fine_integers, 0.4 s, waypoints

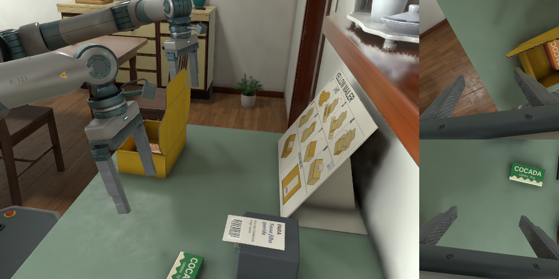R 746 -344 117, 25 -1 -97, -7 -100 -1, 126. L 732 180 156, 11 0 -99, -33 -94 -4, 100. Base. Camera 975 -923 541, -13 88 -45, 99 16 4
74560,-34427,11698,31113,-1132,3963,12626,73173,18030,15632,-30759,5211,-1707,9980,0,0,0

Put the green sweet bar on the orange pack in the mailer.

84799,-43530,10625,30946,-1485,4661,12625,73162,18024,15651,-30761,5210,-1700,9980,-4,-4,-1
